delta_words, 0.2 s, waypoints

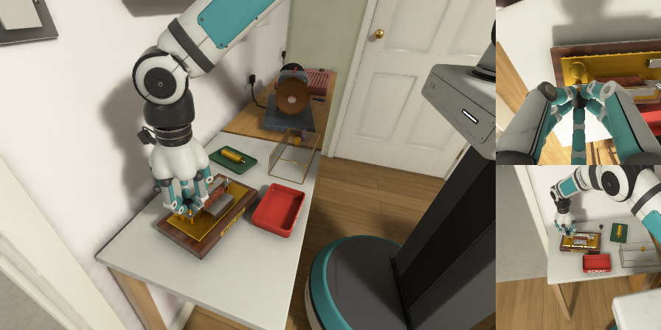R -119 344 344, 0 100 0, 100 0 -1, 19, tips 0 -17 147, 17 -6 146, 12 15 146, -9 14 147, -15 -5 146. Camera 443, 1 59 81, 100 -2 0

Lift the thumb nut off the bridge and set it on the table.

R right 5 up 10 near 5 cw 4 close 15t500507497i492502496m495492496r506492495l508502496
